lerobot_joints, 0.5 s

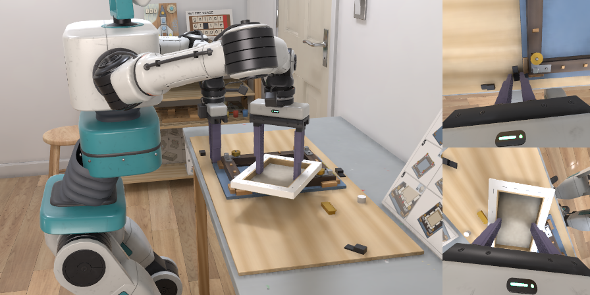R joints 114 47 -116 118 -79 76 15, 394 -202 874, -1 -1 -100, -77 64 0, 83. L joints 82 36 -94 130 -100 87 95, 307 106 810, 0 0 -100, 1 -100 0, 20. Torso joints 296. Base. Camera 18 -1316 1350, 20 92 -33, 98 -22 -3
{"right_j1.pos": 114.0, "right_j2.pos": 47.5, "right_j3.pos": -116.2, "right_j4.pos": 117.7, "right_j5.pos": -78.9, "right_j6.pos": 76.2, "right_j7.pos": 14.9, "right_grip.pos": 64, "left_j1.pos": 82.4, "left_j2.pos": 36.1, "left_j3.pos": -93.9, "left_j4.pos": 129.8, "left_j5.pos": -100.0, "left_j6.pos": 87.2, "left_j7.pos": 94.8, "left_grip.pos": 16, "t1.pos": 296.3, "forward.pos": 0.0, "left.pos": 0.0, "turn_left.pos": 0.0}

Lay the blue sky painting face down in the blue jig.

{"right_j1.pos": 110.6, "right_j2.pos": 21.7, "right_j3.pos": -112.8, "right_j4.pos": 100.3, "right_j5.pos": -73.1, "right_j6.pos": 72.7, "right_j7.pos": 65.3, "right_grip.pos": 67, "left_j1.pos": 81.9, "left_j2.pos": 35.5, "left_j3.pos": -94.7, "left_j4.pos": 129.1, "left_j5.pos": -100.7, "left_j6.pos": 87.1, "left_j7.pos": 94.8, "left_grip.pos": 16, "t1.pos": 295.7, "forward.pos": -0.2, "left.pos": -0.1, "turn_left.pos": 0.0}
